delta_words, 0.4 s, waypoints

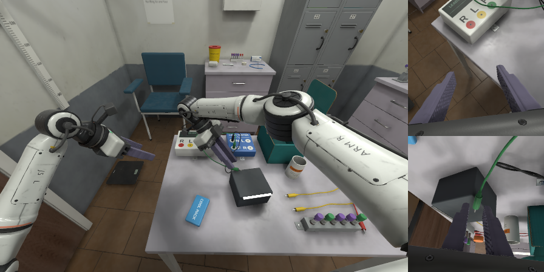R 104 440 365, 60 74 -31, 45 1 89, 24. L -221 400 383, 38 81 45, 77 0 -64, 70. Base. Camera 552, 0 65 76, 100 0 0

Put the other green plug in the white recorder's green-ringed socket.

R right 6 down 23 near 2 cw 2 tipright 2 close 24 L up 1 tipaway 0 B499500500
